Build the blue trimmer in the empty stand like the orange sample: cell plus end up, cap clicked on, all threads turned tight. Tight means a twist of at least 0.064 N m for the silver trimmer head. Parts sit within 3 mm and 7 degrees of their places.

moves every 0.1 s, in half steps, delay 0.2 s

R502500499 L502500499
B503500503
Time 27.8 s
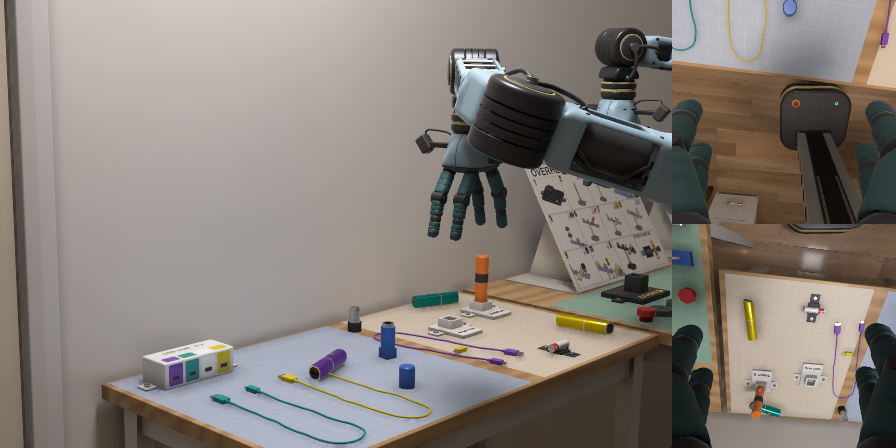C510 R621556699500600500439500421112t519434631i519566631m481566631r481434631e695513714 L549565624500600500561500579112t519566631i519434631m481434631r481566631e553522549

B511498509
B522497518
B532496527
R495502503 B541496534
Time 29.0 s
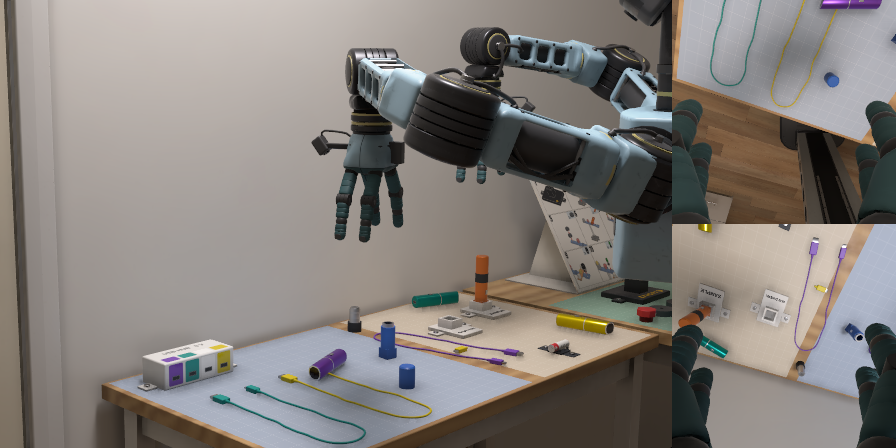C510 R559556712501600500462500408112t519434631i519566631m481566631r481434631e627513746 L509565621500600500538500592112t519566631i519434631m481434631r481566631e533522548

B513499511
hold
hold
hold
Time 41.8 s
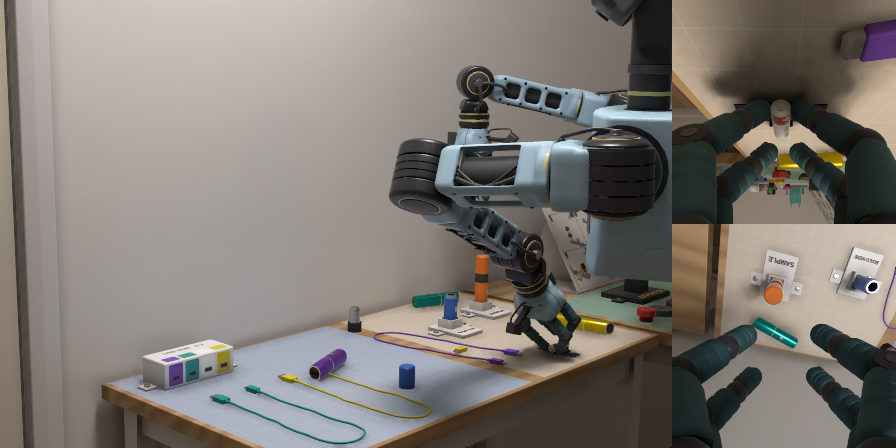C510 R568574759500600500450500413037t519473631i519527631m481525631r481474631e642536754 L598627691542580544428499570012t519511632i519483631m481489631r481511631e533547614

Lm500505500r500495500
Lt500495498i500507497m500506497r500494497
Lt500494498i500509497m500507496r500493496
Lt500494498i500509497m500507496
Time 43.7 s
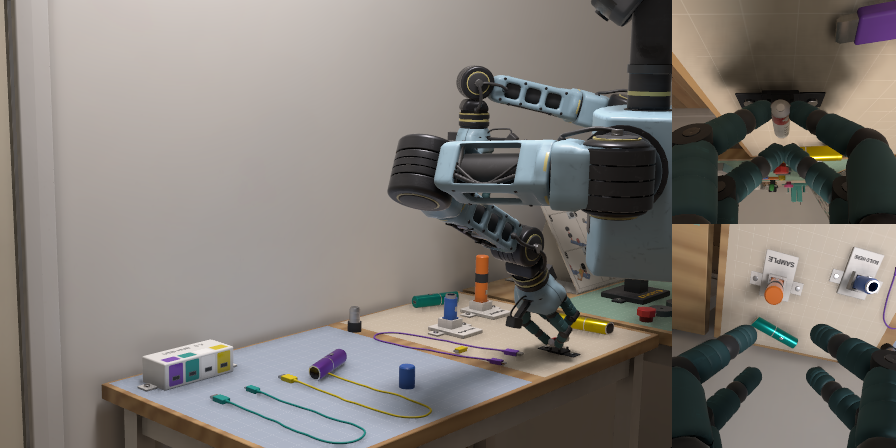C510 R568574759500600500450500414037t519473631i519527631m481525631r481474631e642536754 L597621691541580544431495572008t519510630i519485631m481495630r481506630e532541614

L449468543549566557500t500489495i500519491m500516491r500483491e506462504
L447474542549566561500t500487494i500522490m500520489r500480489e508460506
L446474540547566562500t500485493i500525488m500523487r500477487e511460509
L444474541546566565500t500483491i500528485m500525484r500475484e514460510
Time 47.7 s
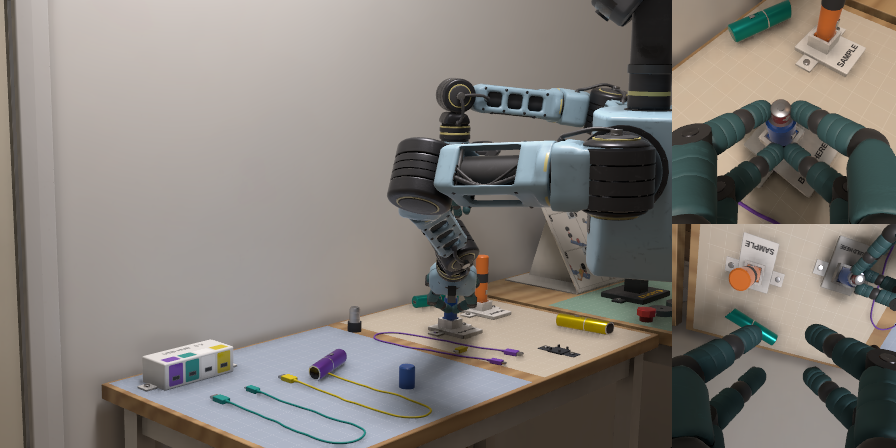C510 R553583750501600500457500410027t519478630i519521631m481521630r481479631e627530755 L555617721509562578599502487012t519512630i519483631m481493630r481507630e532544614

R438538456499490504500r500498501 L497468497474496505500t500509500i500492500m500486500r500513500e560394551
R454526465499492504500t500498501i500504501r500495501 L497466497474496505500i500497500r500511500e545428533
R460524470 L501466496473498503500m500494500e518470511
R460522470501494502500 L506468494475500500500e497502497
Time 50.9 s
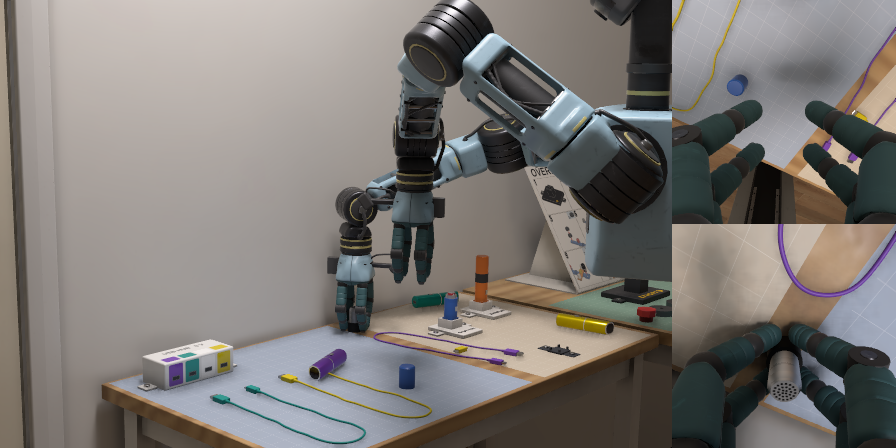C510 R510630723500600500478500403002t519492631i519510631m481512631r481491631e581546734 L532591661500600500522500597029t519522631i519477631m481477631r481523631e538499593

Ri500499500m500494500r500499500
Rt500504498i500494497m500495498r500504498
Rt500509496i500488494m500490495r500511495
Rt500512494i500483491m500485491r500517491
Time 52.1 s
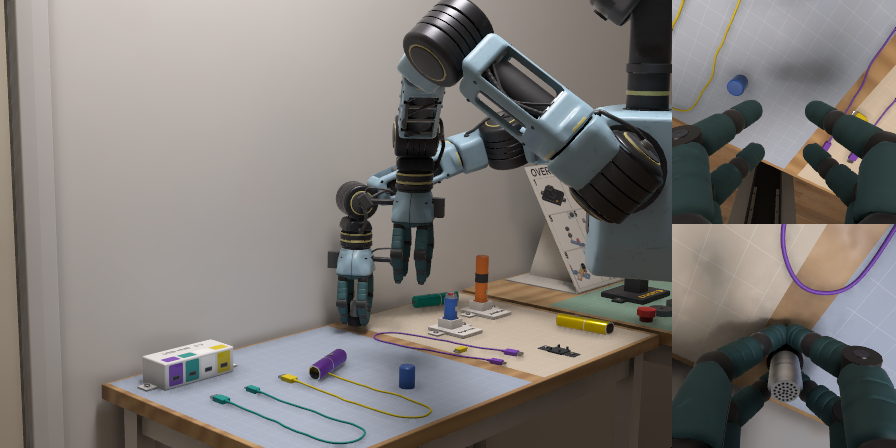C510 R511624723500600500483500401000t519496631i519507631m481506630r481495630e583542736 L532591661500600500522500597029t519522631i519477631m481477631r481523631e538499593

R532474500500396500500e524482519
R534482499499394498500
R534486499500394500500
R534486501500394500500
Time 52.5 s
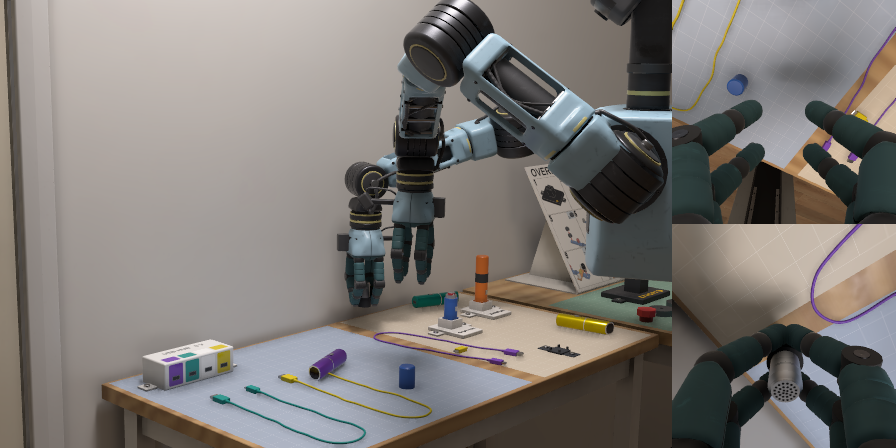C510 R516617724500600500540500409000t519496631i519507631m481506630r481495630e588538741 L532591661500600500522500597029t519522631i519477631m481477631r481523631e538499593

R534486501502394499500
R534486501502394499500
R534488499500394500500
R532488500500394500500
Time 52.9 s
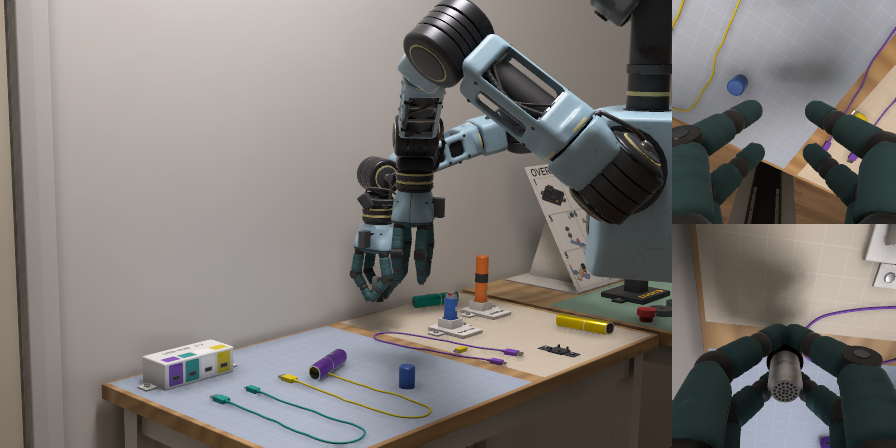C510 R522615724500600500589500454000t519496631i519507631m481506630r481495630e593537745 L532591661500600500522500597029t519522631i519477631m481477631r481523631e538499593

R534488499500394500500e524490513
R534486499500394500500e521492512
R534486499500396500500e525492512
R534486499500394500500
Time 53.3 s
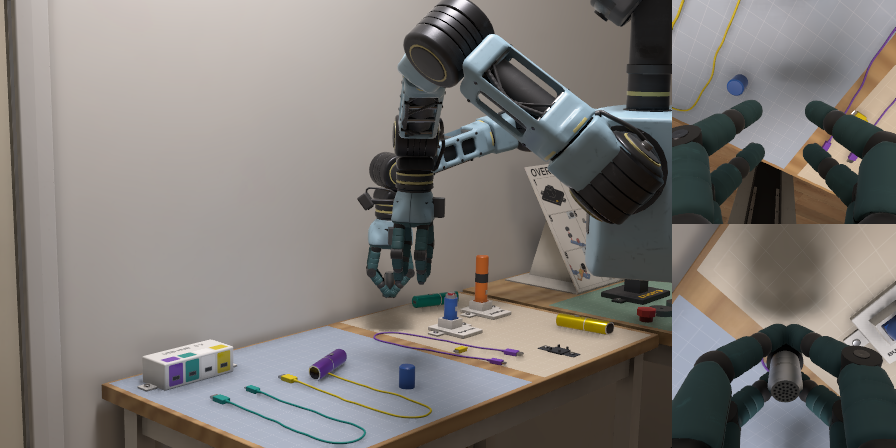C510 R528613724500600500598500519000t519496631i519507631m481506630r481495630e599536748 L532591661500600500522500597029t519522631i519477631m481477631r481523631e538499593

R534486499502394499500
R532486501502394499500
R532486500500394500500
R534488499499394498500
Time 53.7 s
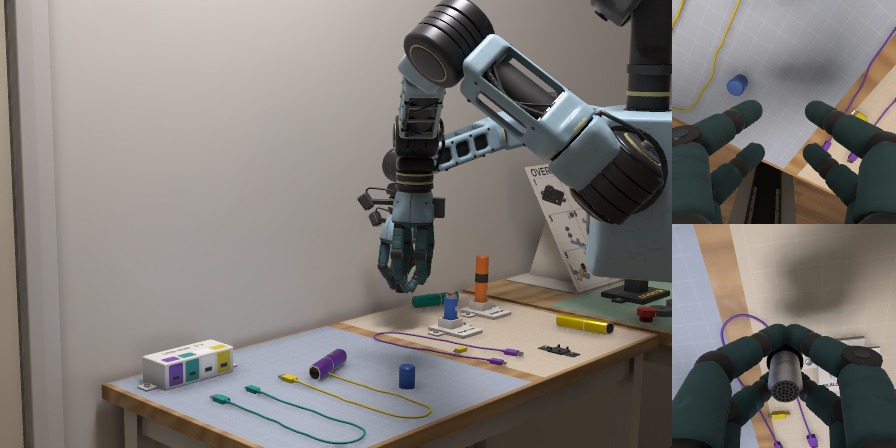C510 R533611724500600500565500576000t519496631i519507631m481506630r481495630e604536750 L532591661500600500522500597029t519522631i519477631m481477631r481523631e538499593

R534488499499394498500
R534486499500394500500e529494509
R534486499500394500500
R534486499500394500500
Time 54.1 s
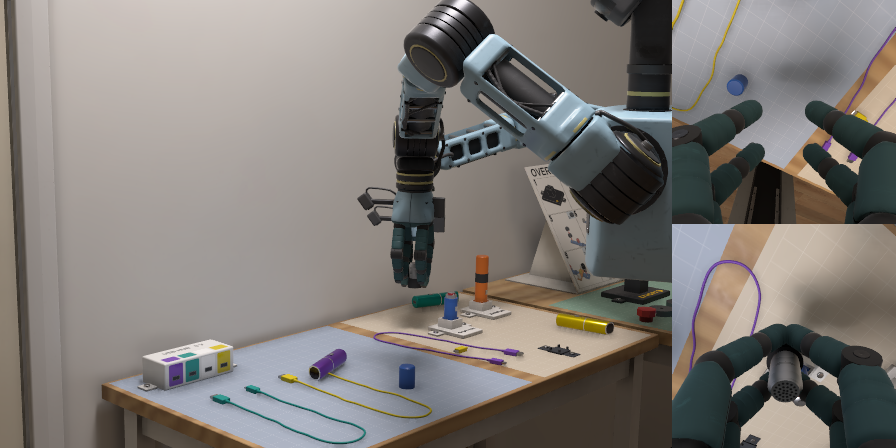C510 R539608725500600500503500600000t519496631i519507631m481506630r481495630e610536752 L532591661500600500522500597029t519522631i519477631m481477631r481523631e538499593

R534488501500394500500
R534488501500394500500
R534488499502394499500
R532486500502394499500e527496505
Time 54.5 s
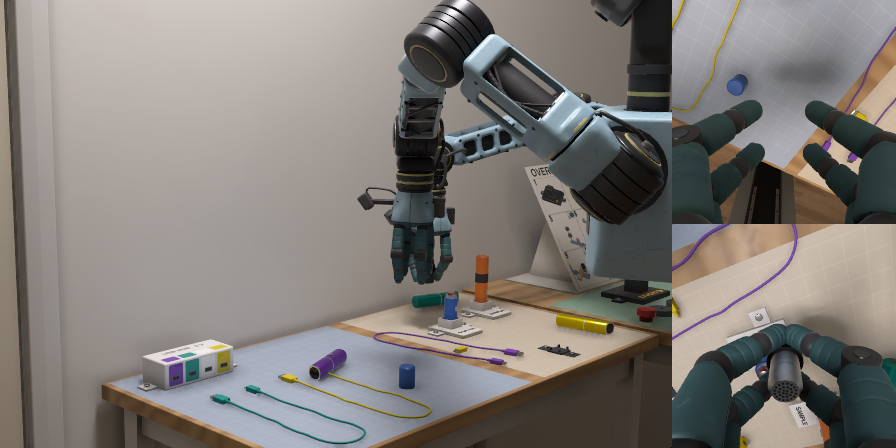C510 R545606725500600500440500580000t519496631i519507631m481506630r481495630e616536754 L532591661500600500522500597029t519522631i519477631m481477631r481523631e538499593

R532488500501394497500e527496505
R532492500499396498500e522498503
R532500500499400498500
R525514498500420500500
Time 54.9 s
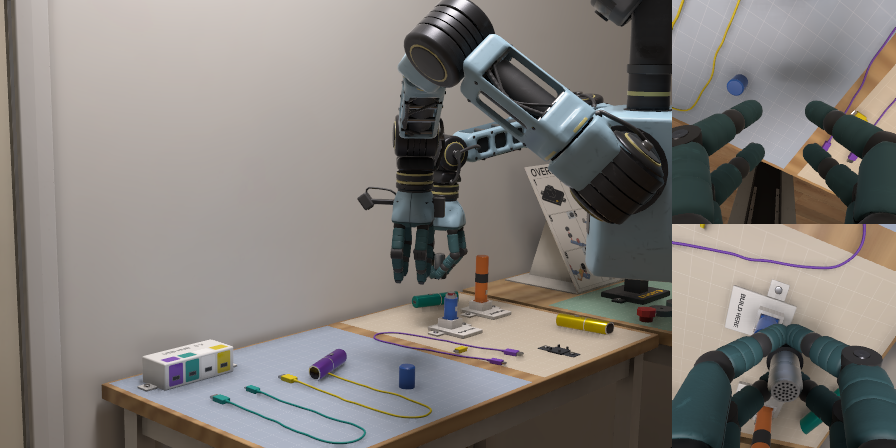C510 R551604725500600500403500526000t519496631i519507631m481506630r481495630e621536755 L532591661500600500522500597029t519522631i519477631m481477631r481523631e538499593

R518526498500446500500
R509522497500472500500
hold
hold
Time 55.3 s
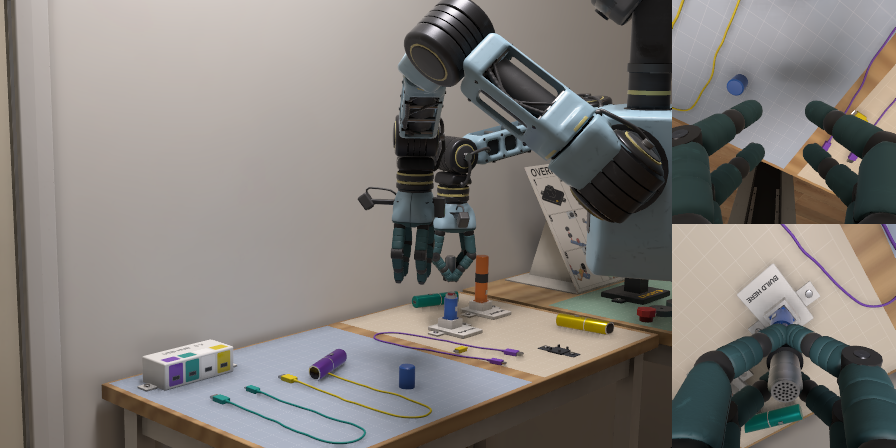C510 R555607726500600500402500480000t519496631i519507631m481506630r481495630e624537755 L532591661500600500522500597029t519522631i519477631m481477631r481523631e538499593

R501498497
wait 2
R501504497500492500500
R501508497500486500500
R501514497500488500500
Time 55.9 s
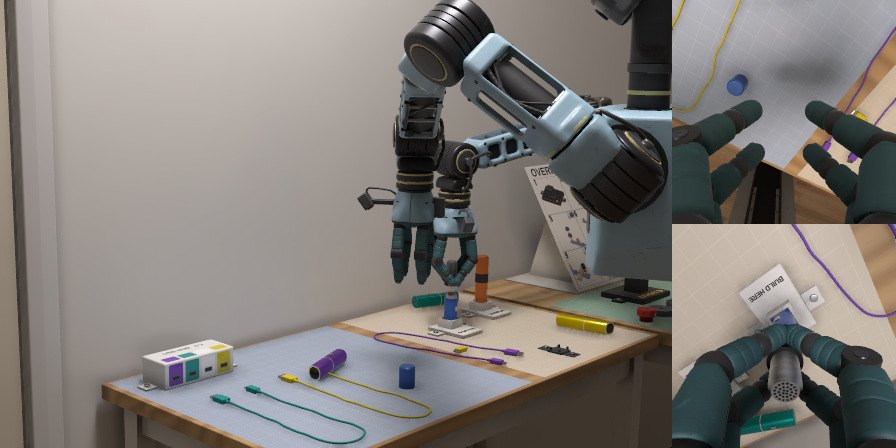C510 R555608726500600500403500476000t519496631i519507631m481506630r481495630e624537755 L532591661500600500522500597029t519522631i519477631m481477631r481523631e538499593

R501518497
R501522497
R501522497502506499500
R501514497502542499500
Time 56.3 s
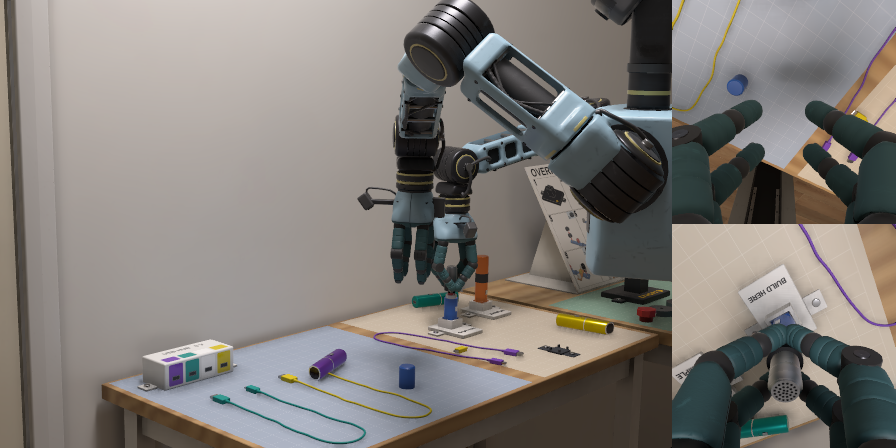C510 R555612725500600500404500471000t519496631i519507631m481506630r481495630e624538755 L532591661500600500522500597029t519522631i519477631m481477631r481523631e538499593

R501506497500584500500
R501500497501612502500e497500499
R501500497501622502500
R501500497500624500500
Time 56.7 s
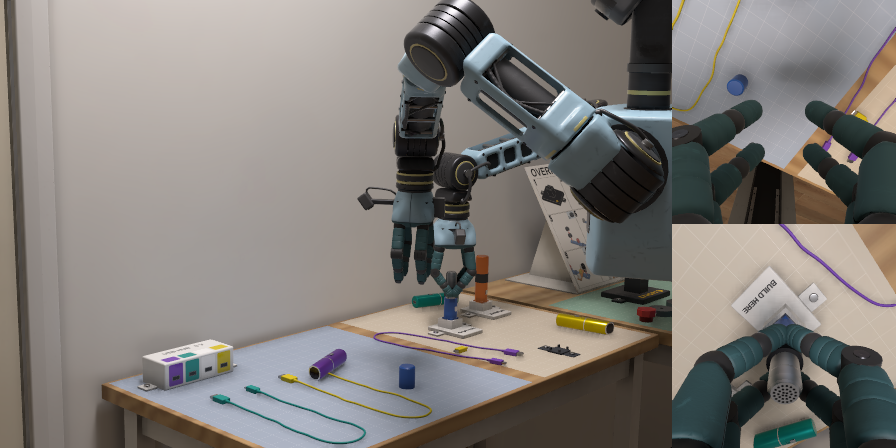C510 R555613725500600500401500512000t519496631i519507631m481506630r481495630e623539755 L532591661500600500522500597029t519522631i519477631m481477631r481523631e538499593

R502500499500624500500
R502500499500624500500e497498499
R502500499500624500500
R501500497500624500500
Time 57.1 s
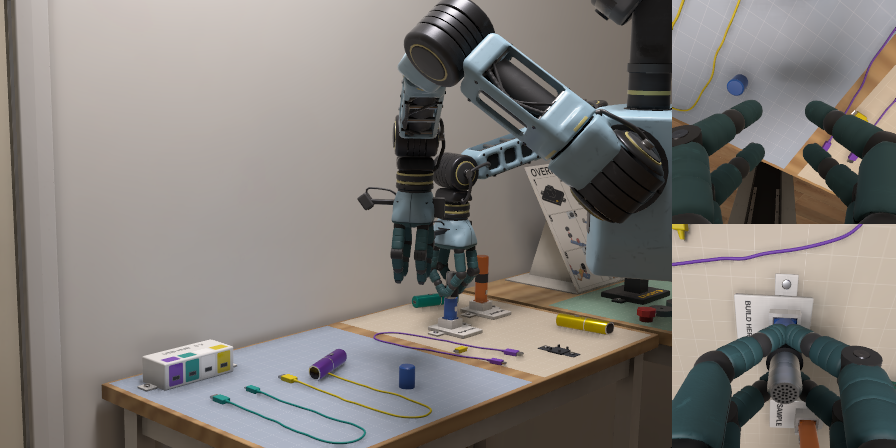C510 R555613725500600500438500579000t519496631i519507631m481506630r481495630e623539755 L532591661500600500522500597029t519522631i519477631m481477631r481523631e538499593

R501500497500624500500
R501500497500624500500
R501500497500624500500e497496499
R501500497500622500500
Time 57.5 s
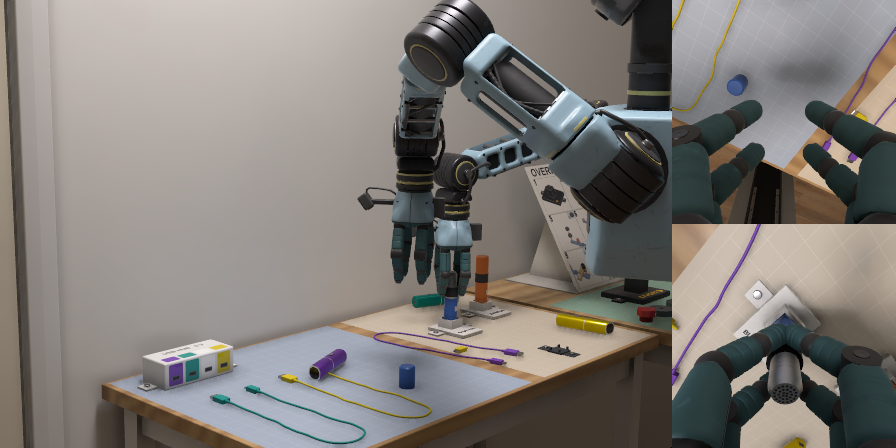C510 R555613725500600500512500599000t519496631i519507631m481506630r481495630e623539755 L532591661500600500522500597029t519522631i519477631m481477631r481523631e538499593

R501500497502622499500
R502500499502624499500
R502500499500624500500
R501500497500624500500
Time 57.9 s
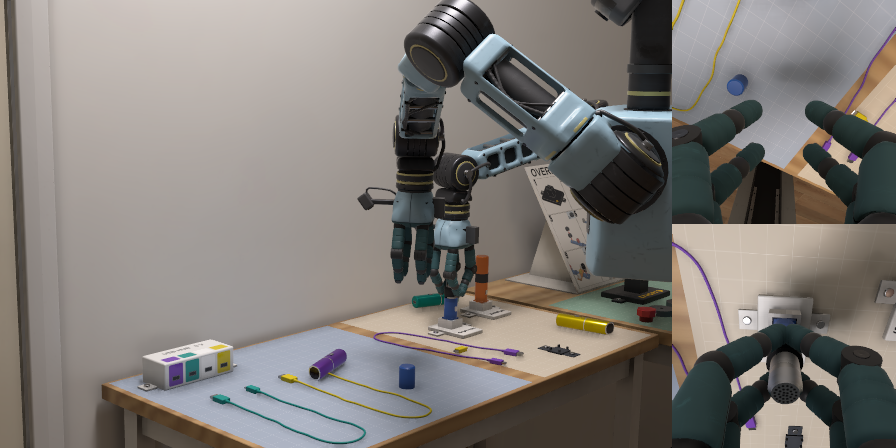C510 R555613725500600500578500562000t519496631i519507631m481506630r481495630e623539755 L532591661500600500522500597029t519522631i519477631m481477631r481523631e538499593

R501500497500624500500e496500499
R501500497500624500500
R501500497500622500500
R501500497500622500500
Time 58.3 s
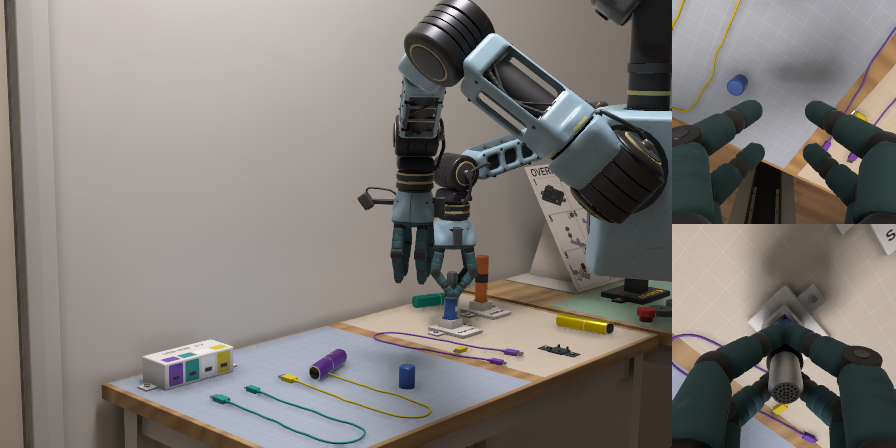C510 R555614726500600500599500489000t519496631i519507631m481506630r481495630e623540755 L532591661500600500522500597029t519522631i519477631m481477631r481523631e538499593

R501500497500624500500e496498499 Le500502500
R501500497500624500500
R501500497500624500500
R501500497500624500500
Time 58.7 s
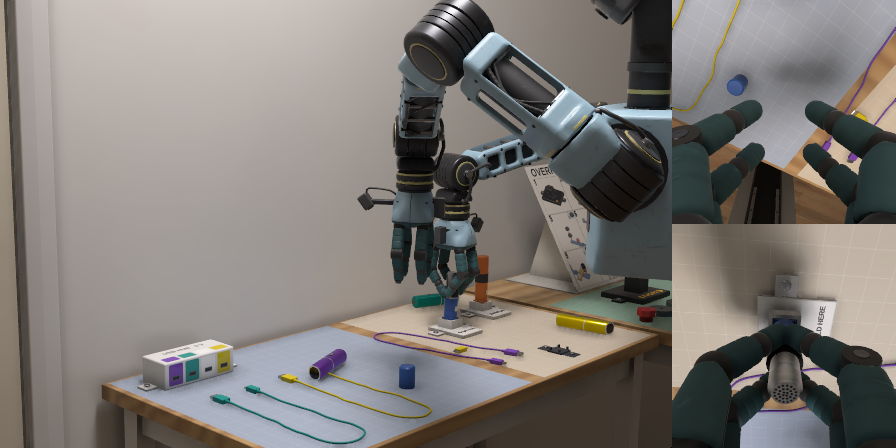C510 R555614725500600500563500422000t519496631i519507631m481506630r481495630e623540755 L532591661500600500522500597029t519522631i519477631m481477631r481523631e538499593

R501500497500624500500
R501500497500622500500e496498499 Le500502500
R501500497500622500500
R501500497500624500500
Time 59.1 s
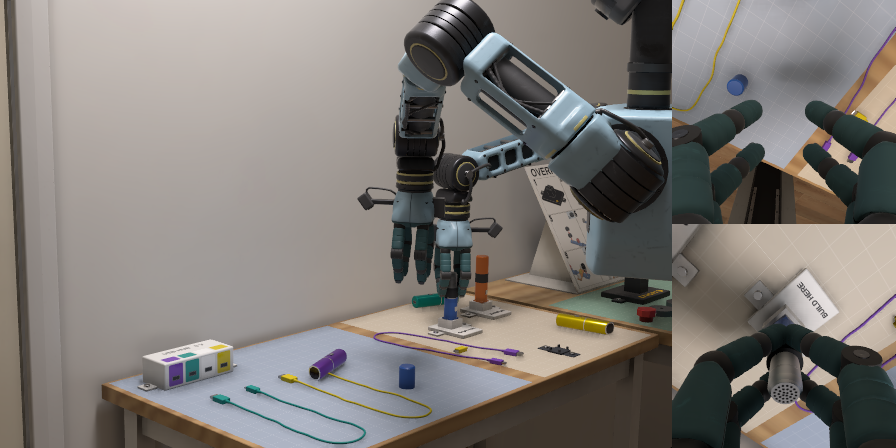C510 R555614725500600500490500401000t519496631i519507631m481506630r481495630e623540755 L532591661500600500522500597029t519522631i519477631m481477631r481523631e538499593

R501500497500616500500i500483492m500486493r500515493
R502500499500580500500t500506496i500489494m500491495r500510495
R502500499500532500500t500497499i500499498m500500499r500499499
R501500497500468500500t500491500i500506500m500507501r500492501
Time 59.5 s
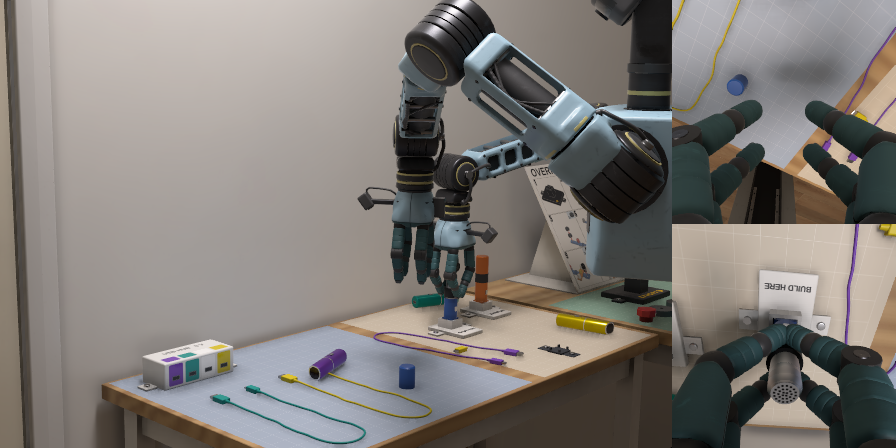C510 R555614725500600500428500430000t519496631i519507631m481506630r481495630e623540755 L532591661500600500522500597029t519522631i519477631m481477631r481523631e538499593

R501500497500418500500t500491501i500507501m500507501r500491501e496494499 Le498504501
R501498497500388500500i500507501
R501498497500378500500m500504500
R501498497500376500500i500502500m500502500
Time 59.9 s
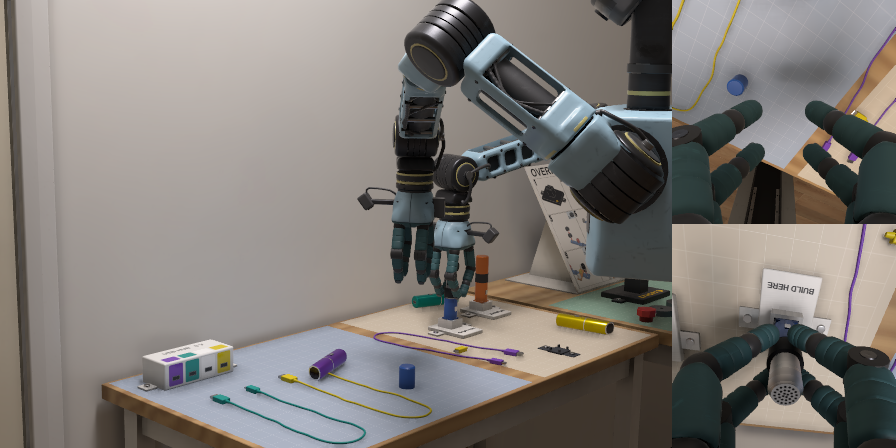C510 R555614726500600500459500409009t519487631i519512631m481512631r481488631e623540755 L532591661500600500522500597029t519522631i519477631m481477631r481523631e538499593

R501498497500376500500
R501498497500378500500e497494499
R501498497500378500500
R501498497500376500500
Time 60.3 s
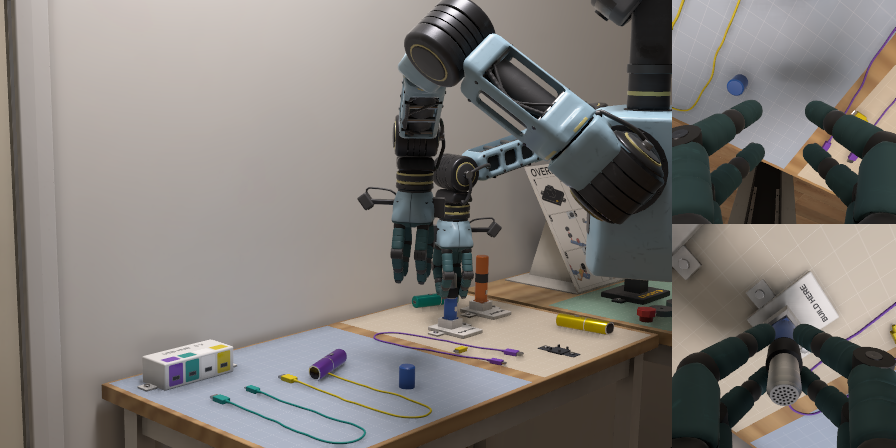C510 R555614725500600500535500406012t519486632i519514631m481514631r481486631e623540755 L532591661500600500522500597029t519522631i519477631m481477631r481523631e538499593

R501498497500376500500
R501498497501376502500
R501498497501378502500
R501498497501378502500e497496499
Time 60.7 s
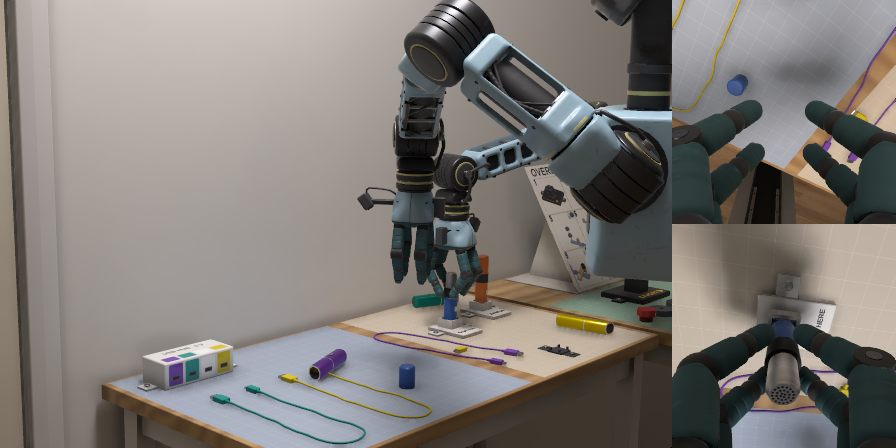C510 R555614725500600500591499458012t519486632i519514631m481514631r481486631e623540755 L532591661500600500522500597029t519522631i519477631m481477631r481523631e538499593

R502498499500376500500
R500498500500376500500
R501498497500376500500
R501498497501378502500e496496499 Le500502500
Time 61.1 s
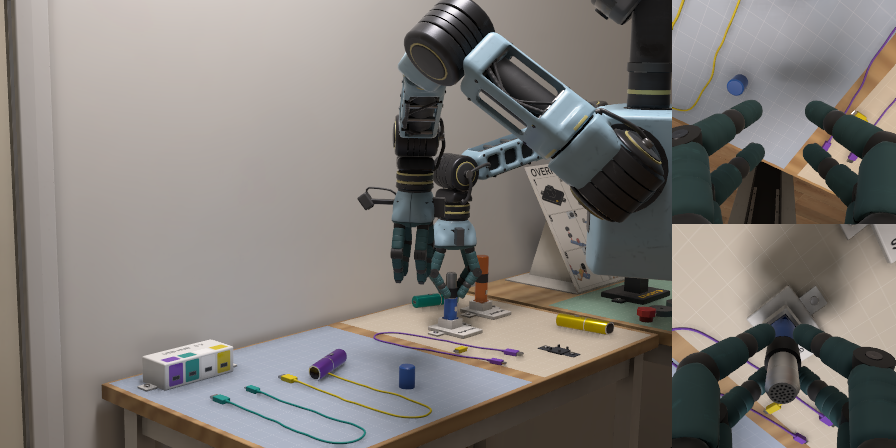C510 R555614726500600500594500534012t519486632i519514631m481514631r481486631e623540755 L532591661500600500522500597029t519522631i519477631m481477631r481523631e538499593

R501498497501378502500
R501498497501376502500
R501498497500376500500
R501498497500376500500
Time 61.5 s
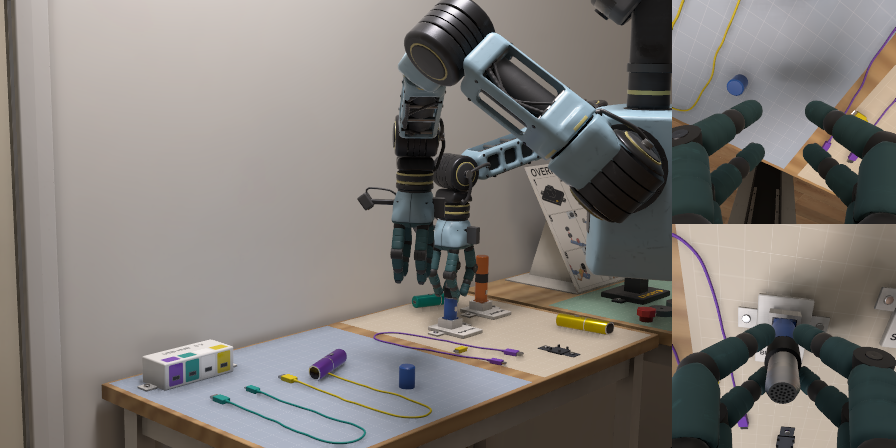C510 R555614725500600500543500590012t519486632i519514631m481514631r481486631e623539755 L532591661500600500522500597029t519522631i519477631m481477631r481523631e538499593

R501498497500378500500e497494499
R501498497500378500500
R501498497500376500500
R501498497500376500500
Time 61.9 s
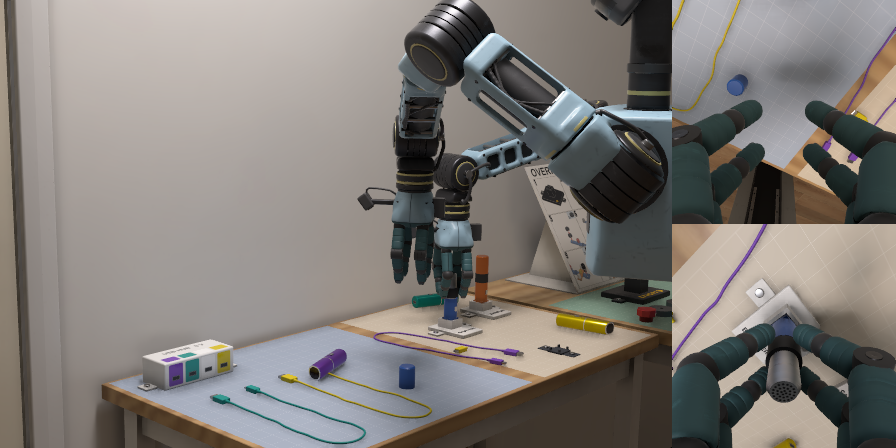C510 R555614725500600500467500594012t519486632i519514631m481514631r481486631e623539755 L532591661500600500522500597029t519522631i519477631m481477631r481523631e538499593

R502498499500376500500
R502498499500378500500e500496500
R501498497500378500500t500506500i500495500m500495500r500506500
R501498497500376500500
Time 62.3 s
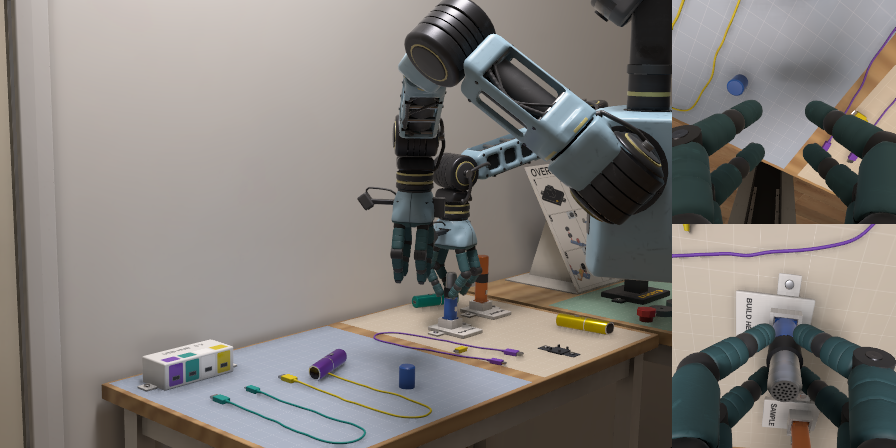C510 R555613726500600500410500543012t519486632i519514631m481514631r481486631e623539755 L532591661500600500522500597029t519522631i519477631m481477631r481523631e538499593

R501498497500384500500t500506500i500495500m500495500
R501500497500420500500t500506500i500495500m500495500r500506500
R501500497500460500500i500495500m500495500r500505500
Ri500499500m500495500
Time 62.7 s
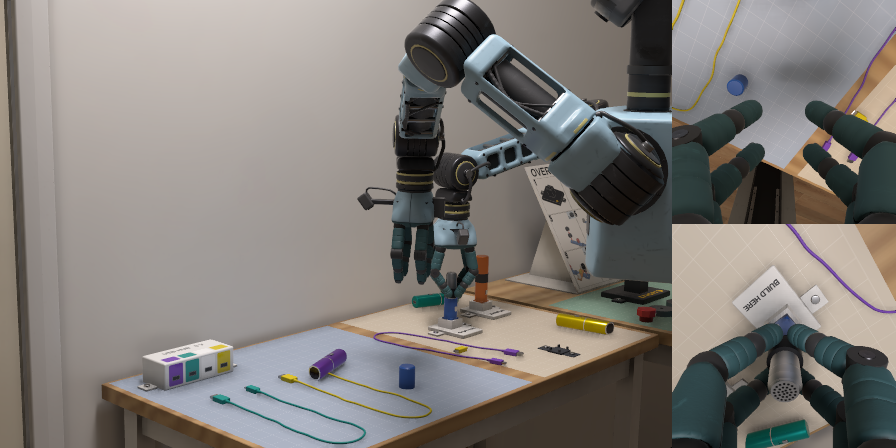C510 R555613725500600500403500476000t519493632i519510631m481509631r481492631e623539755 L532591661500600500522500597029t519522631i519477631m481477631r481523631e538499593

Rt499506498i500492497m500493498r500508497
Rt499507496i500488495m500490495r500511495
Rt500508496i500486494m500488494r500513494
R501498497501502502500t500508496i500486494m500488494r500513494
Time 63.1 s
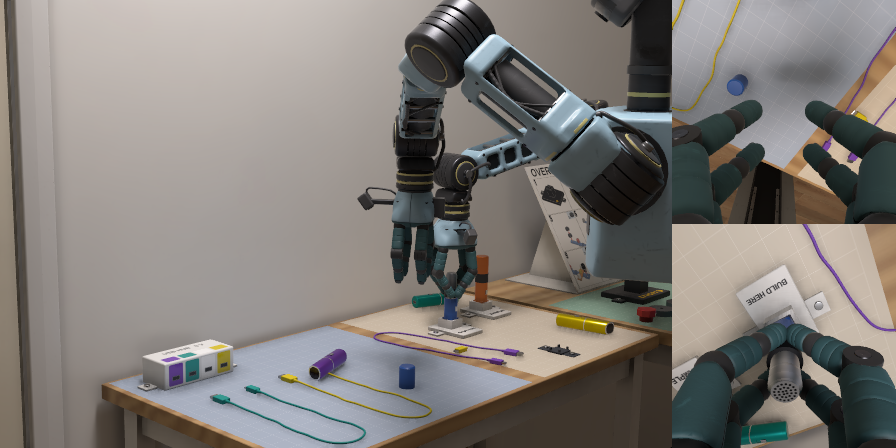C510 R555614725500600500405500470000t519496632i519508632m481507632r481494632e623539755 L532591661500600500522500597029t519522631i519477631m481477631r481523631e538499593

R501498497501508502500t500511494i500483491m500484492r500517491
R501498497501544502500e500494500
R501498497500584500500
R501498497500612500500t500511494i500482491m500483491r500518490
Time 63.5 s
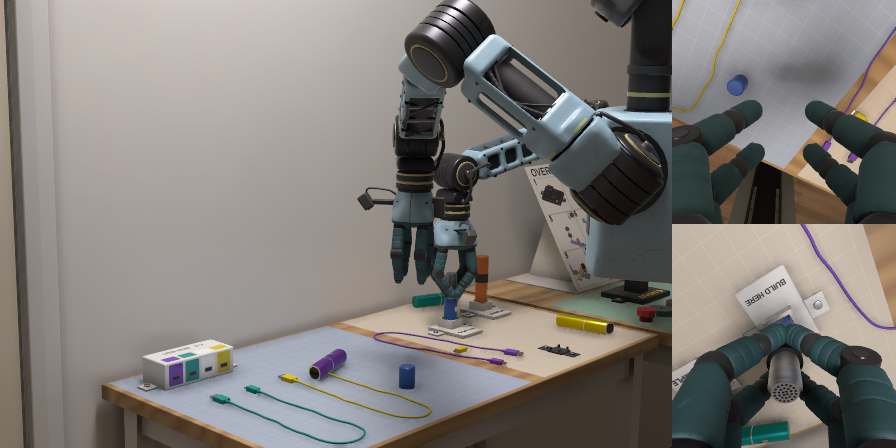C510 R555614725500600500402500479000t519496631i519507631m481506631r481495631e623539755 L532591661500600500522500597029t519522631i519477631m481477631r481523631e538499593

R501498497500620500500t500512494i500481490m500482490
R502498499500622500500
R502498499500624500500e500498500
R501498497500624500500
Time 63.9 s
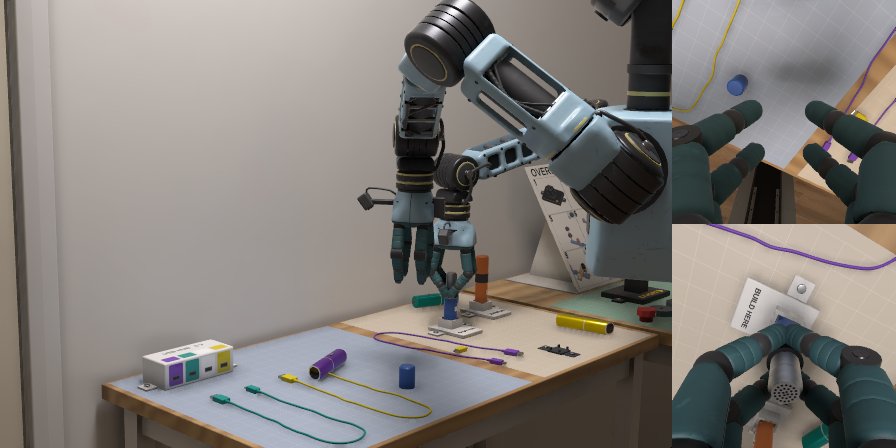C510 R555614725500600500413500549000t519496631i519507631m481506631r481495631e623539755 L532591661500600500522500597029t519522631i519477631m481477631r481523631e538499593

R501498497500624500500
R501498497500624500500
R501498497501624502500
R501498497501624502500e500498500
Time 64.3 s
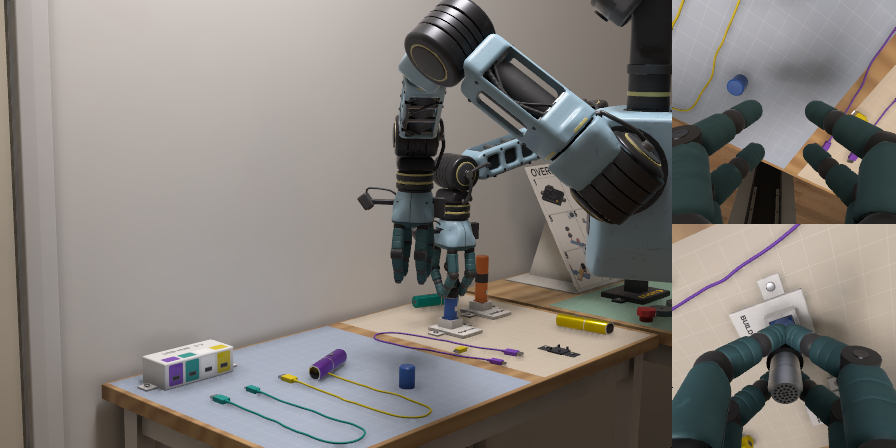C510 R555614725500600500473500596000t519496631i519507631m481506631r481495631e623539755 L532591661500600500522500597029t519522631i519477631m481477631r481523631e538499593

R501498497500622500500
R501498497500622500500
R501500497500624500500
R501500497500624500500e500498500
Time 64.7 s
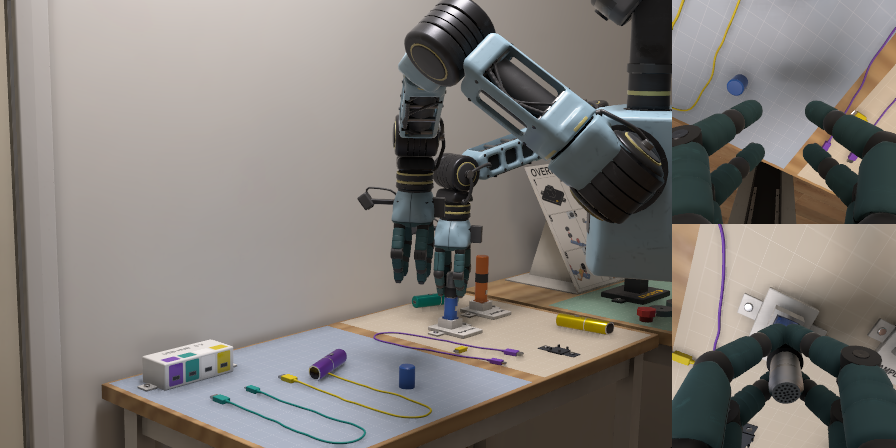C510 R555614725500600500548500587000t519496631i519507631m481506631r481495631e623539755 L532591661500600500522500597029t519522631i519477631m481477631r481523631e538499593

R501498497500624500500
R501498497500622500500
R501498497500622500500
R501498497500624500500
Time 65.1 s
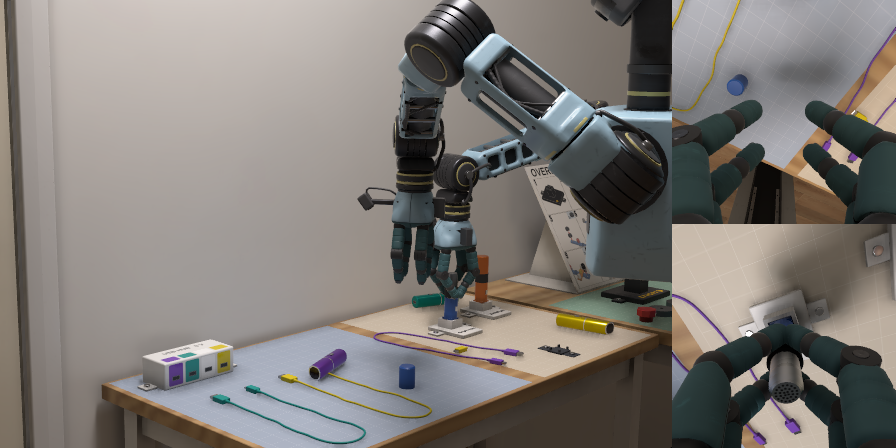C510 R555614725500600500596500528000t519496631i519507631m481506631r481495631e623540755 L532591661500600500522500597029t519522631i519477631m481477631r481523631e538499593

R501498497500624500500e500498500
R501498497500624500500
R501498497500624500500
R501498497500624500500
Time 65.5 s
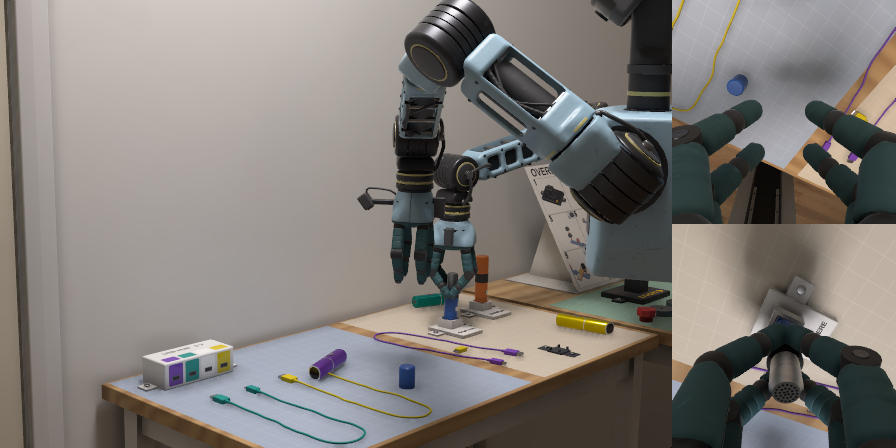C510 R555614725500600500588500452000t519496631i519507631m481506631r481495631e623540755 L532591661500600500522500597029t519522631i519477631m481477631r481523631e538499593

R501498497500624500500e500498500
R501498497500622500500
R501498497500622500500
R499498498500624500500
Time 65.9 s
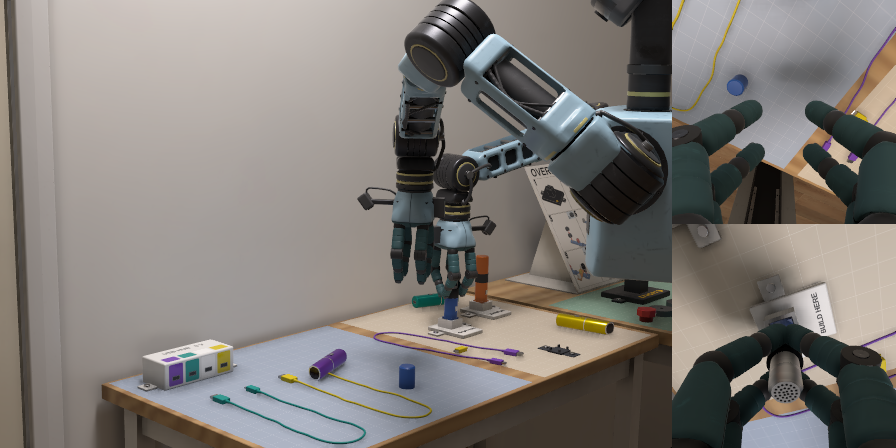C510 R555614725500600500529500404000t519496631i519507631m481506631r481495631e623540755 L532591661500600500522500597029t519522631i519477631m481477631r481523631e538499593

R502500499500624500500
R502500499500624500500e497498499
R501498497500616500500t499511494m500483491
R501498497500580500500t499504497i500490494m500491495r500509494
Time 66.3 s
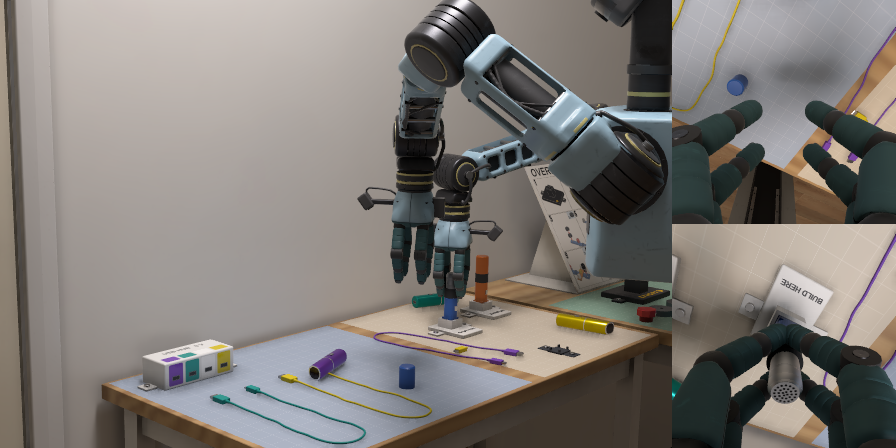C510 R555614726500600500453500412000t519496631i519507631m481506631r481495631e623541755 L532591661500600500522500597029t519522631i519477631m481477631r481523631e538499593

R501498497500532500500t500489500i500506499m500507499r500493499
R501498497501466502500t500480500i500518500m500518500r500481500
R499498498501414502500t500481501i500519501m500519501r500480501
R495498498500382500500i500518501m500517501r500484501
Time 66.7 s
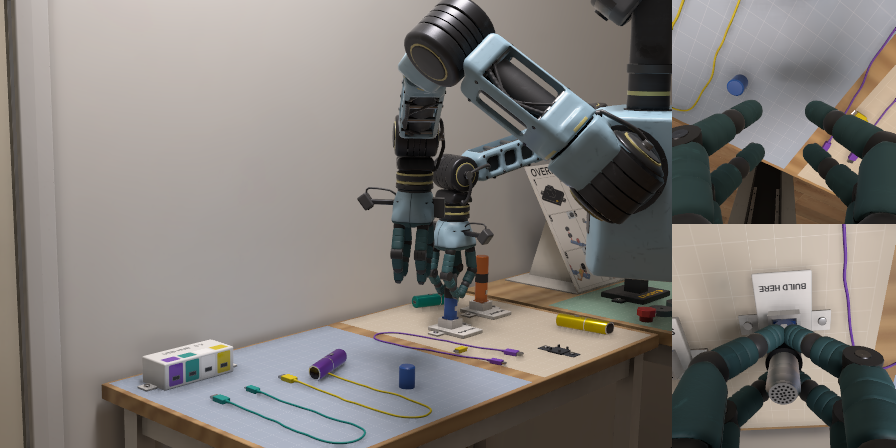C510 R555614726500600500431500428007t519488631i519511630m481511630r481490630e623540755 L532591661500600500522500597029t519522631i519477631m481477631r481523631e538499593

R490500497500372500500i500509500r500492500e486494496
R487500494502372499500t500498500i500503500m500503500e482490498
R488498489502372499500
R490498484502372499500i500499500
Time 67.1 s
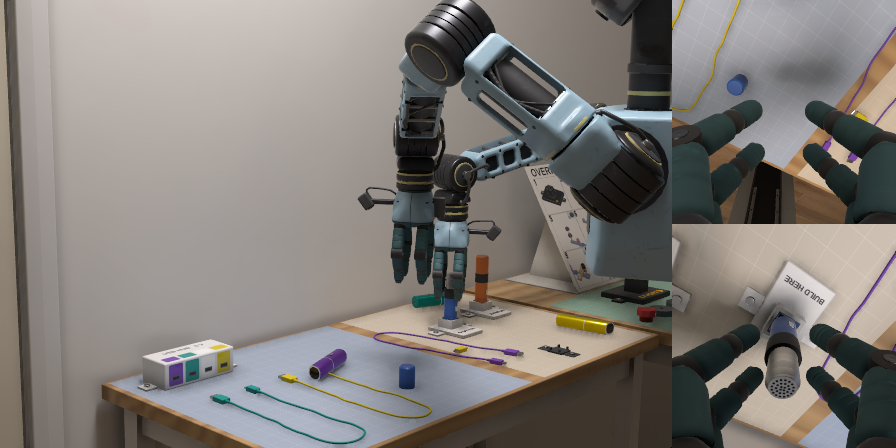C510 R554614725500600500501500400035t519475631i519527631m481526631r481475631e622540755 L532591661500600500522500597029t519522631i519477631m481477631r481523631e538499593

R495498480500370500500
R503498478500370500500
R510498480500378500500t500507500i500494500m500493500r500506500e496498499
R508498487501418502500t500503499i500498499m500497499r500502499e497496499
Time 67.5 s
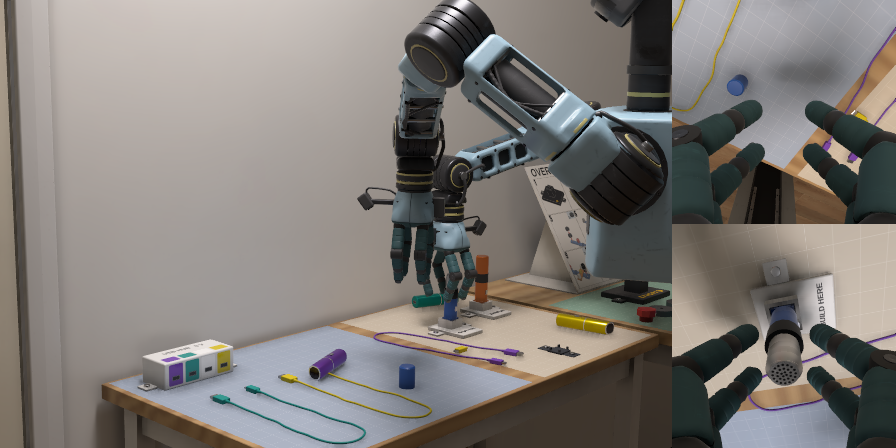C510 R553614722500600500573500432035t519475631i519526631m481526631r481474631e619540755 L532591661500600500522500597029t519522631i519477631m481477631r481523631e538499593

R506498492501460502500t500506498i500491498m500491498r500509498
Rt500505500i500495500m500495500r500505500
R501498497t500504500
Rt500498501i500502501m500497501r500503501
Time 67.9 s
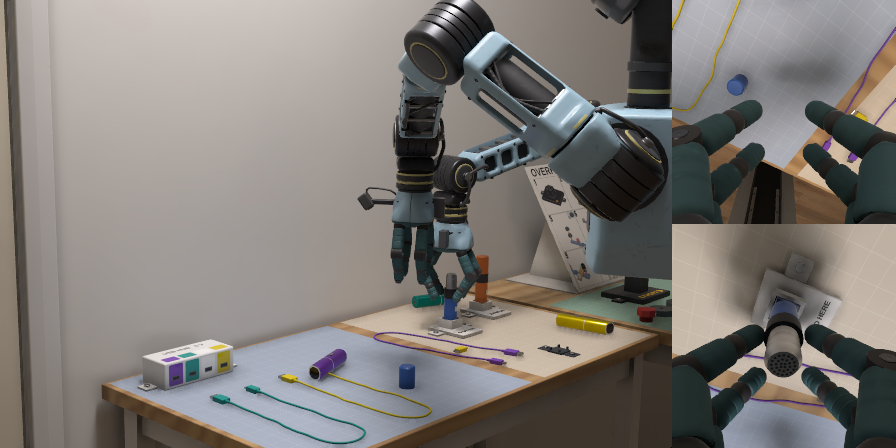C510 R554614721499600500593501463023t519480630i519520630m481519630r481481630e620539755 L532591661500600500522500597029t519522631i519477631m481477631r481523631e538499594

Rm500496500r500504500
Rt500504499i500495499m500496499r500504499
Rt500510497i500487496m500490496r500510496
Rt500514495i500481493m500485493r500515493
